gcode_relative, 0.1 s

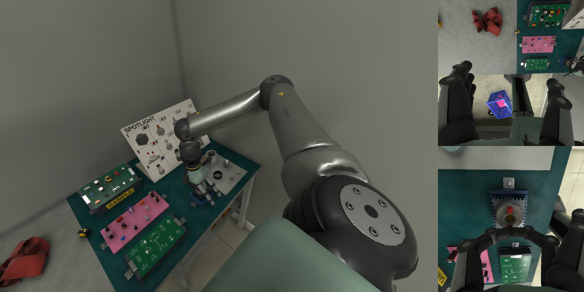R 470 -278 76, -6 0 -100, -98 -19 6, 0, tips 0 -9 127, 23 100 132, 0 5 129, -23 100 132. L 563 176 503, 0 0 -100, 0 -100 0, 126, tips 0 76 145, 23 -74 147, 0 -74 147, -23 -74 147. Base. Head -44 41. Camera 114 -59 679, 54 -53 -65, -69 -72 0

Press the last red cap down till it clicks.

T1 G91 G1 X-0.1 Y0.2 Z-2.0 A0.0 B0.0 C0.0 S0.6
T1 M100 (index) 0.0 -1.3 1.8
T1 M100 (ring) 0.0 -1.3 1.8
